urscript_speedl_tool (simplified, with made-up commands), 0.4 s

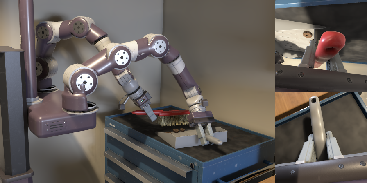R 287 444 1177, 22 78 -59, -93 -1 -36, 26. L 71 396 1345, 55 82 18, -32 0 95, 26. Camera 1435, 0 21 98, 100 -2 0

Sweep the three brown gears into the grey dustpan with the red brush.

right: speedl(in_tool([0.000, 0.000, 0.000, 0.00, 0.00, 0.00]), a=5)
right: rq_move(255)
left: speedl(in_tool([0.000, 0.002, 0.001, 0.00, 0.00, 0.00]), a=5)
left: rq_move(255)
